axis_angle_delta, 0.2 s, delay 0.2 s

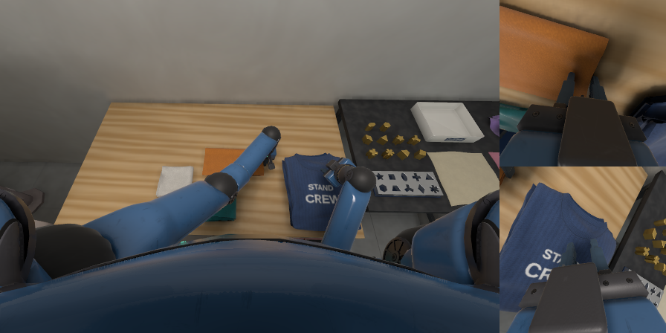R 435 -310 966, 58 0 -82, 58 -70 41, 30. L 539 -53 815, 0 13 -99, 3 -99 -13, 31. Base. Head 0 63. Camera 92 0 1647, 46 0 -89, 0 -100 0

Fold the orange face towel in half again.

right position: 0.1 0.0 0.0
left position: 0.0 0.0 -0.4; rotation: -1.00 -0.06 0.01 0.4; gripper: 2.8
base: 0.0 0.0 0.0
